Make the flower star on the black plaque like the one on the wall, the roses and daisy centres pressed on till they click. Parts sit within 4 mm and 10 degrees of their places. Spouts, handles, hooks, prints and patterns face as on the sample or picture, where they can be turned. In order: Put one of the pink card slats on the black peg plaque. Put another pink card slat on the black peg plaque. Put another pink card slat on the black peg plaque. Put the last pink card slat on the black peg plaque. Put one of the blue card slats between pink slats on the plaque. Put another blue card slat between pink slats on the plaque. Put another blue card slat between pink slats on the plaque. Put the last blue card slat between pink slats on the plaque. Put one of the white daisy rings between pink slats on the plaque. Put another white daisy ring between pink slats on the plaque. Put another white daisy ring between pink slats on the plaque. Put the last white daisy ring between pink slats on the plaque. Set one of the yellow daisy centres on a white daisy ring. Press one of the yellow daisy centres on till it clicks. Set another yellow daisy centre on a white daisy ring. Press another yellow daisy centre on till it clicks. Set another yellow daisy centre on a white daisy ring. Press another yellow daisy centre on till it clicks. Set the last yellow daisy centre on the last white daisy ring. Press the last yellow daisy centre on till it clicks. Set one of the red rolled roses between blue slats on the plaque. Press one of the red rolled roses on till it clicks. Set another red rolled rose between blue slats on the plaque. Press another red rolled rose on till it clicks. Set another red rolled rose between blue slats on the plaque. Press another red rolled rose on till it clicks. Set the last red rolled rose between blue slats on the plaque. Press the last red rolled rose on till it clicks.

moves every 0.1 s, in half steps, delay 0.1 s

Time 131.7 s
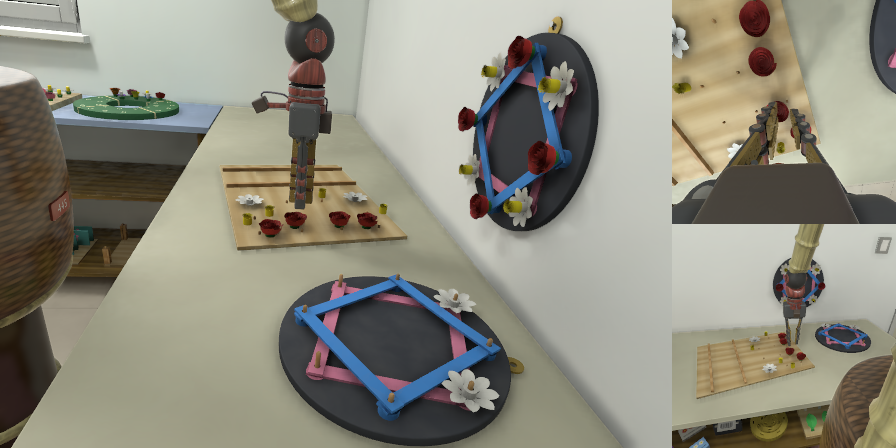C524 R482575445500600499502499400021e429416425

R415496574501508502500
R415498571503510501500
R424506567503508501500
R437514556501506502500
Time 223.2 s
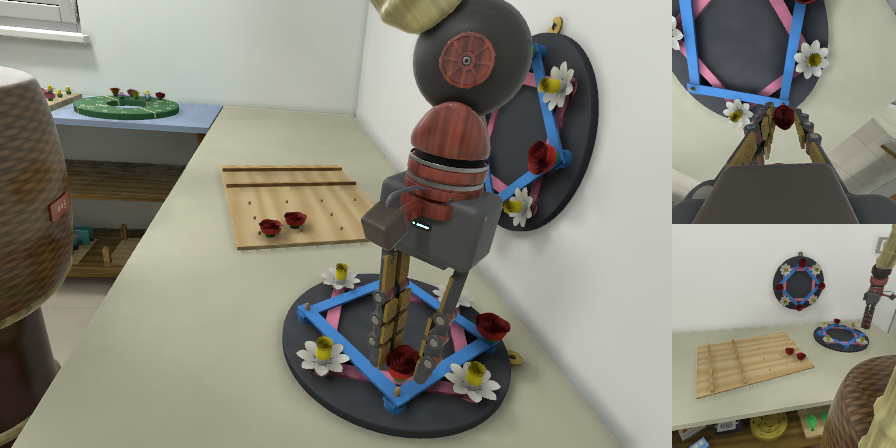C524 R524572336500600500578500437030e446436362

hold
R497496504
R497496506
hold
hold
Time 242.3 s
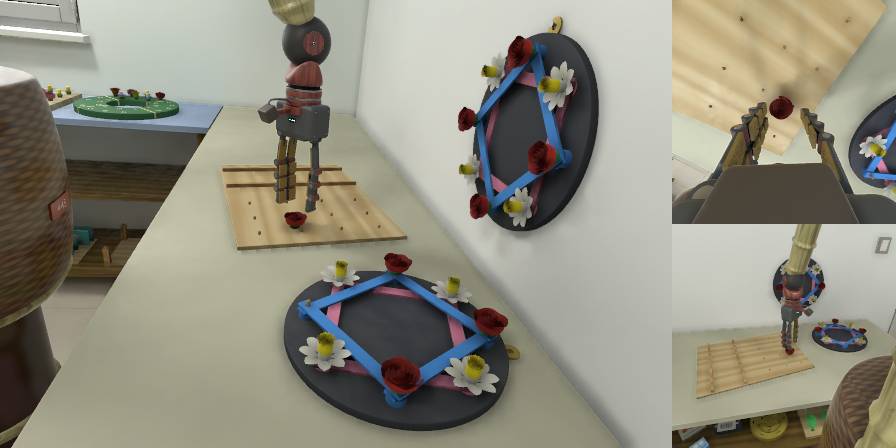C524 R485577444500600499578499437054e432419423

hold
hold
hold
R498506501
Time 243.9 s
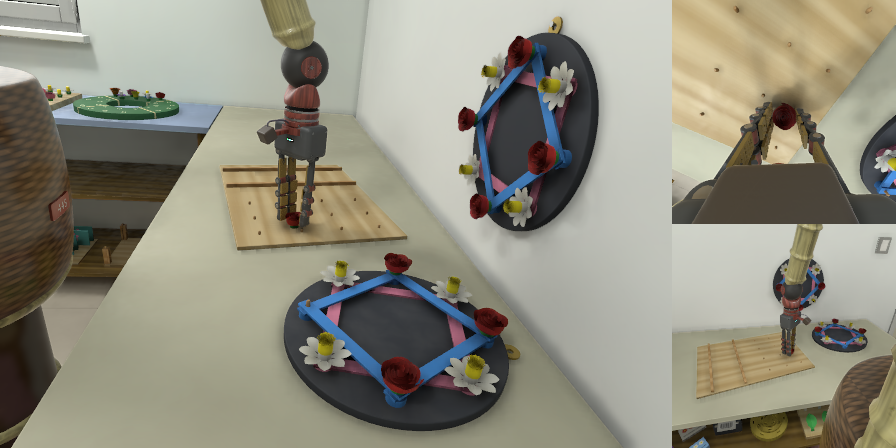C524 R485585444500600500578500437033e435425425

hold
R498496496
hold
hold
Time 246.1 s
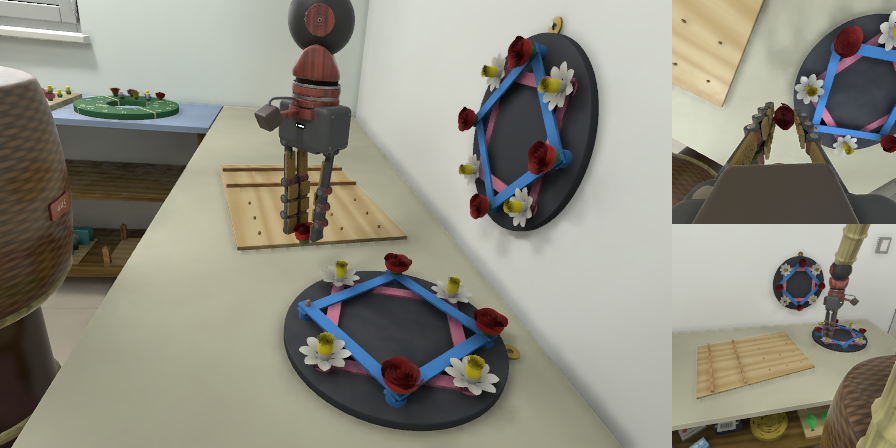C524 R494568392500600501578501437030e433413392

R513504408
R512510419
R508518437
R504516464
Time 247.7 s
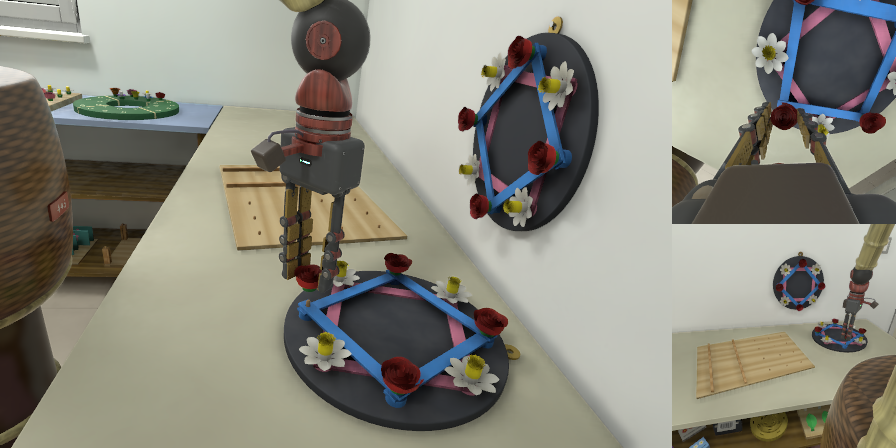C524 R497572372500600500578500437040e436418381

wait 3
R499506503
R497516504
R497526504
R496528502
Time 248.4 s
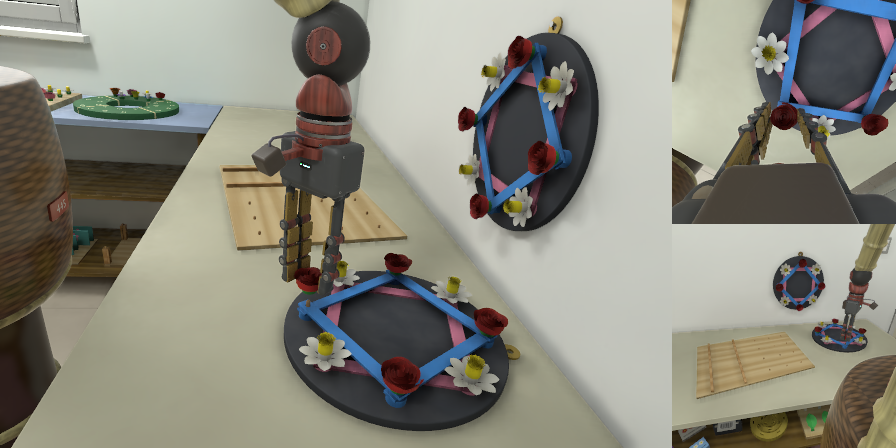C524 R497575373500600500578500437040e438420381

R496522502
R498510501
hold
hold
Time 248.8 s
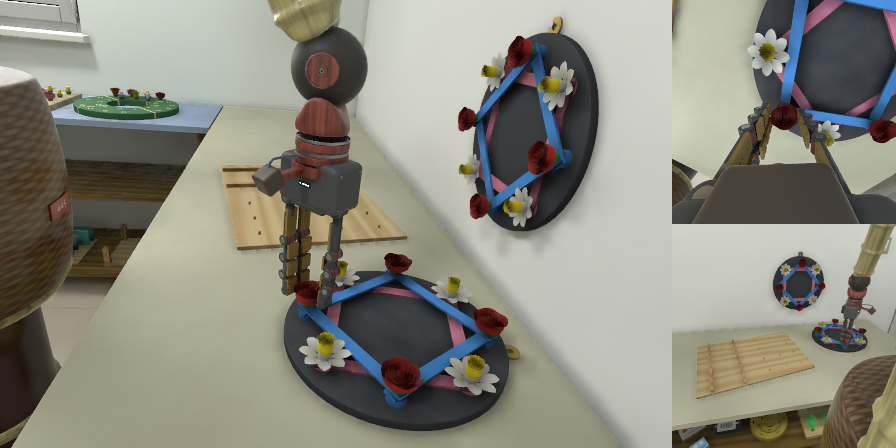C524 R497579373500600500578500437040e439423381

hold
R498498501500500500510
R498498501500500500507e512500498
hold
hold
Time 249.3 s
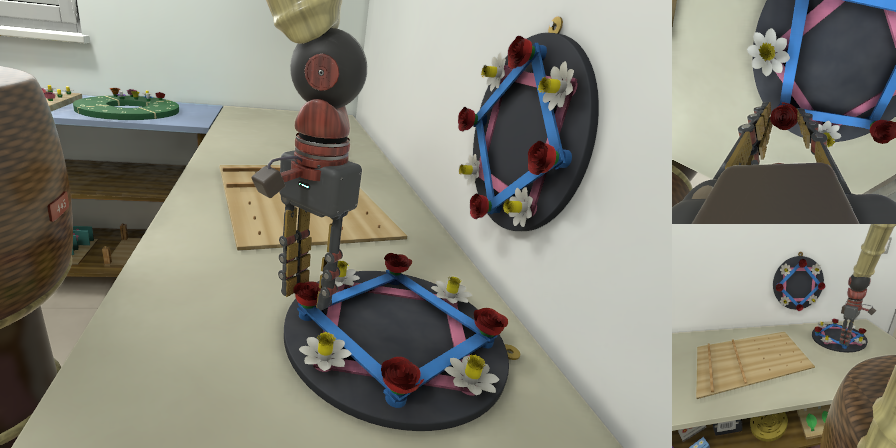C524 R497580373500600500578500437044e440422381

hold
hold
R496490500
R498476501
R498470501500500500476
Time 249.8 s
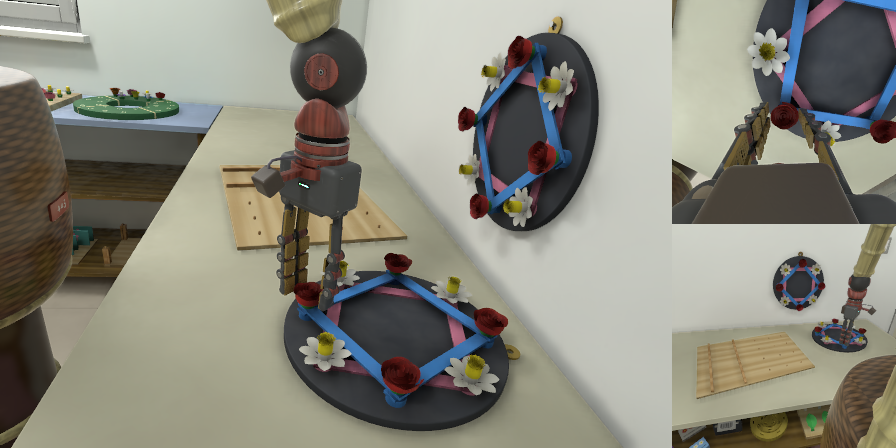C524 R497579373500600500578500437048e439421381

R498472501
R496482502
R498490501
hold
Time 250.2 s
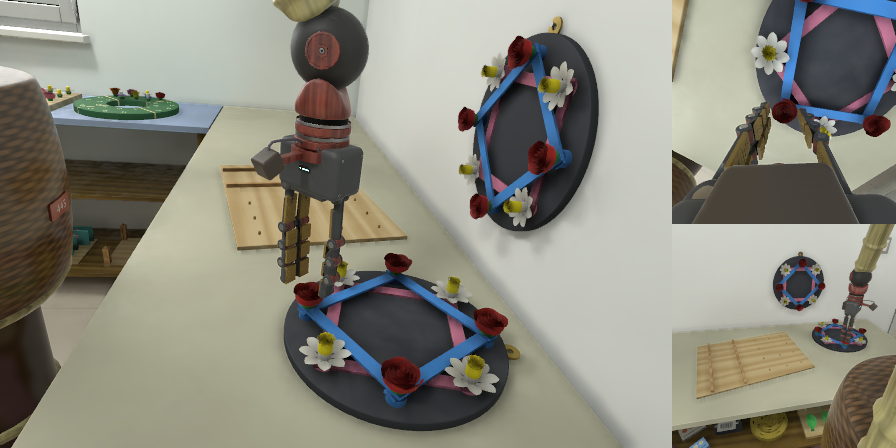C524 R497574373500600500578500437038e437418381

R498498501500500500482
hold
hold
hold
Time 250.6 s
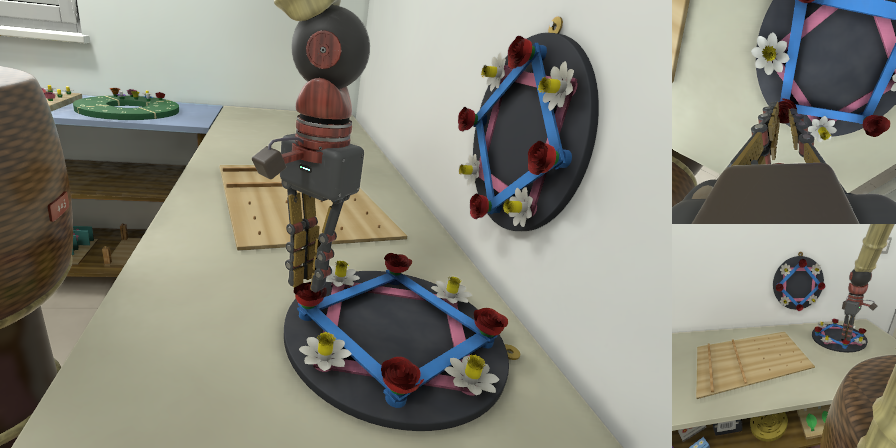C524 R497574373500600500578500437016e437419381

hold
R498504501
R498512501
R497520499
R496524500
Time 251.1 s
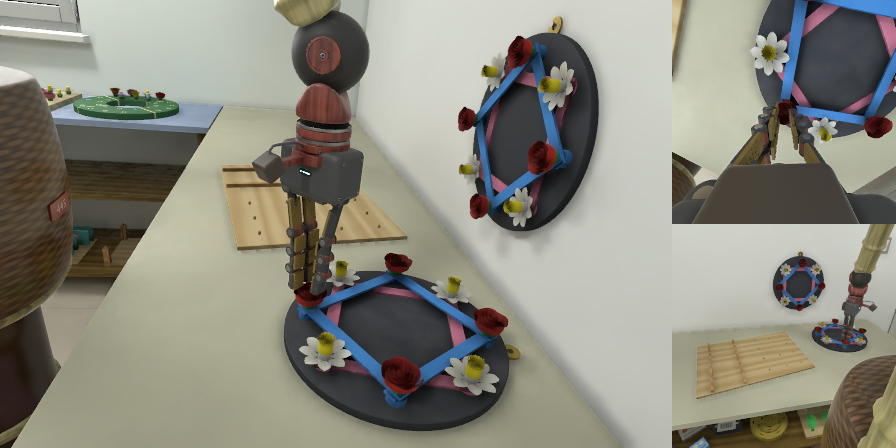C524 R497576373500600500578500437016e438420381

R496530500
R496534502500500500500
R496536502
R494536501
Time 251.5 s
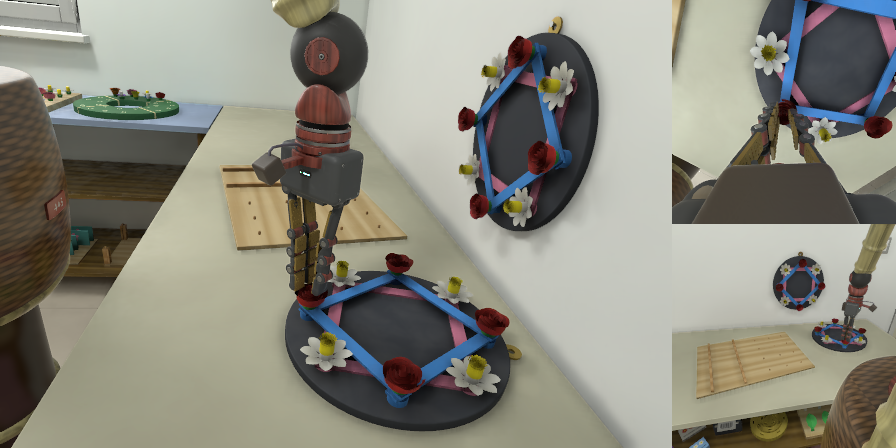C524 R498576373501600500578499437017e439421381

hold
hold
R491530500
R491522500
R489500501
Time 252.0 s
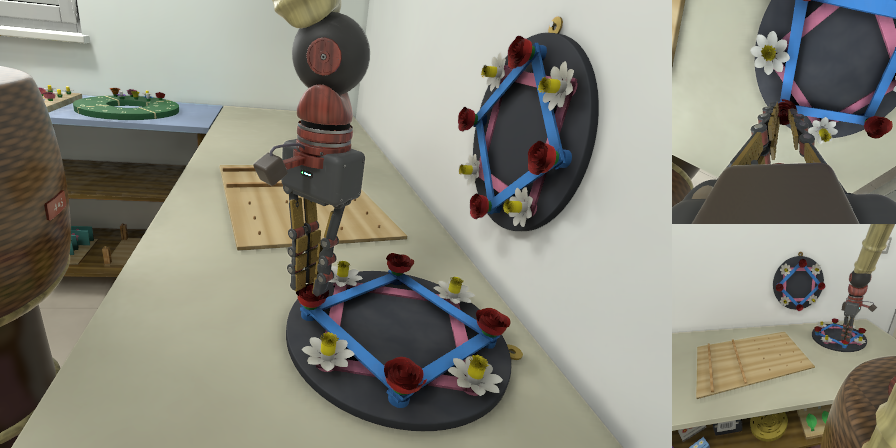C524 R498576373500600500578500437017e439421381

R483476502500500500540
R464446505500500500540
R445420506499500498540
R424416510500500500540
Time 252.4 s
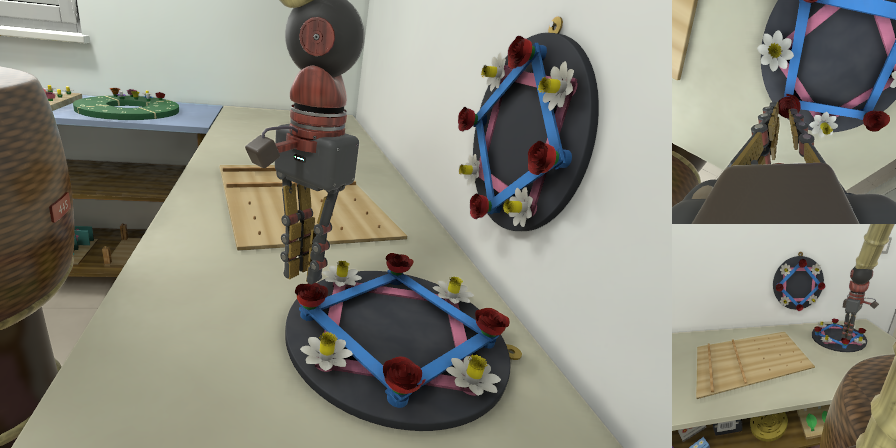C524 R492567373500600500578499437016e431411382

R417422514500500500540
R428430513501500502540
R444436509501500502540
R466450504501500502540
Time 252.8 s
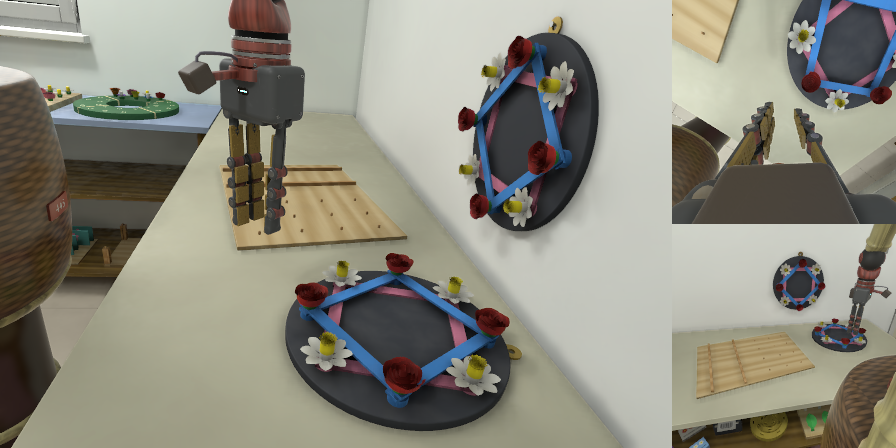C524 R476552376501600500578499437041e416397384

R483464502499500503540
R494478501499500503540
R500488500501500502540
R497494499501500502540
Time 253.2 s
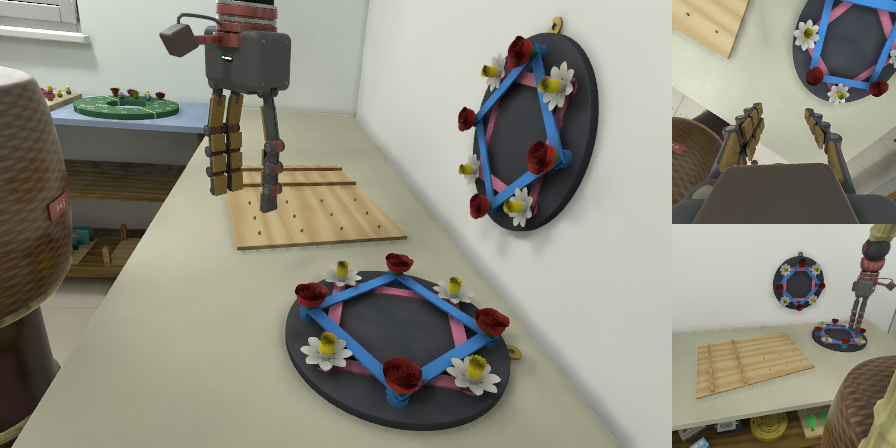C524 R475547376500600500578500437077e412394385

R497496499500500500540
R497496499500500500540
R496498502500500500538
R498498501
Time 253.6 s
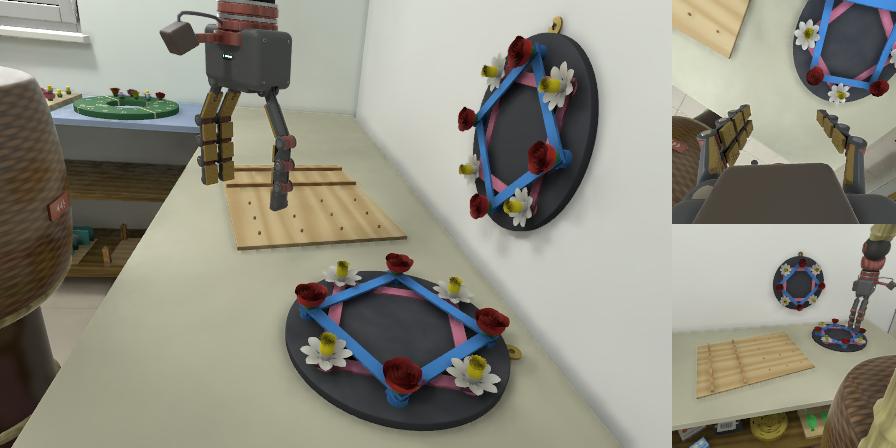C524 R474547376500600500578500437112e412394385

hold
hold
hold
hold
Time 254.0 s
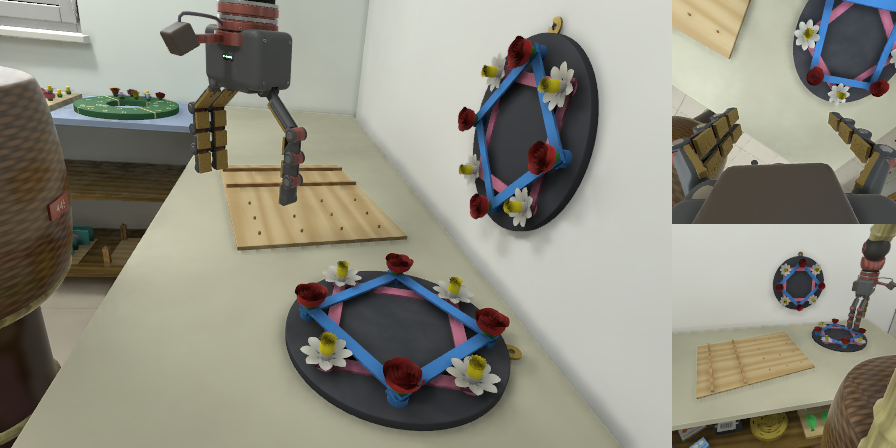C524 R475547376500600500578500437132e412394385

hold
hold
hold
hold
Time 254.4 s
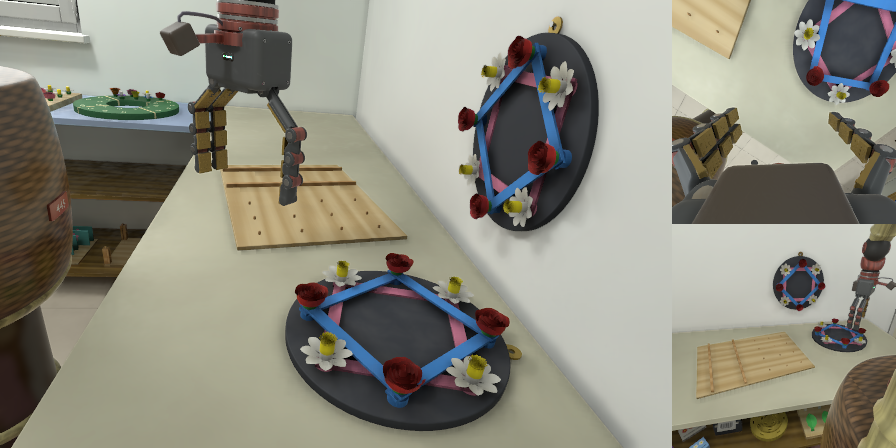C524 R475547376500600500578500437132e412394385

hold
hold
hold
hold
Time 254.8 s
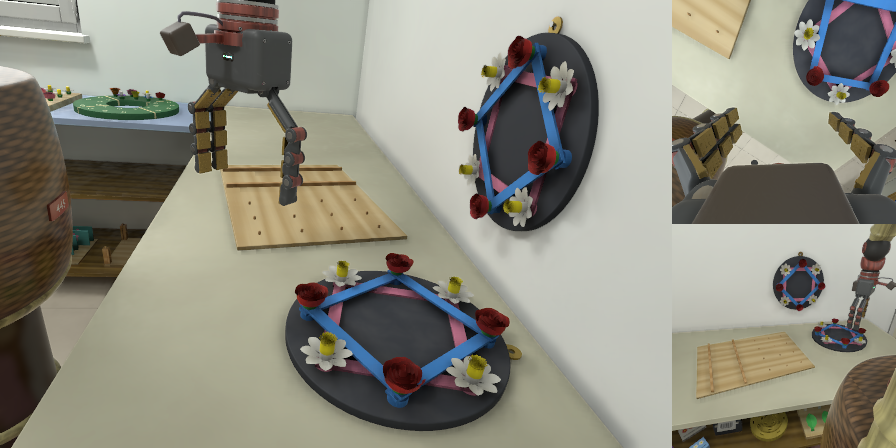C524 R475547376500600500578500437132e412394385

done
